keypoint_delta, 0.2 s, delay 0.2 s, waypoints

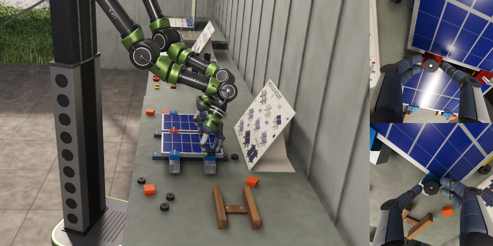R 136 743 1408, 1 100 1, 70 -1 71, 35, tips 0 -27 145, 12 25 147, -12 25 147. L 126 744 1621, 1 100 1, -96 1 -27, 34, tips 0 26 145, 12 -25 146, -12 -25 146. Base. Camera 845, 2 41 91, 100 -5 0

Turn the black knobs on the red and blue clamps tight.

R500499501530499486465501508t500501500i500500500m500500500 L499498501521500473475500523i500500500m500501500 B500500500
